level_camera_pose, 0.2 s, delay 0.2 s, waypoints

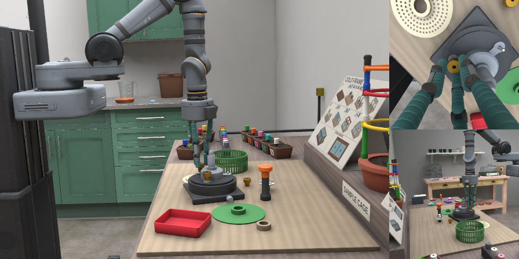R 4 330 1250, 1 100 0, 99 -1 13, 24. Base. Camera 439, -1 18 98, 100 4 0
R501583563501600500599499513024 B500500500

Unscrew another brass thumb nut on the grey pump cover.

R501582563501600500598499521019
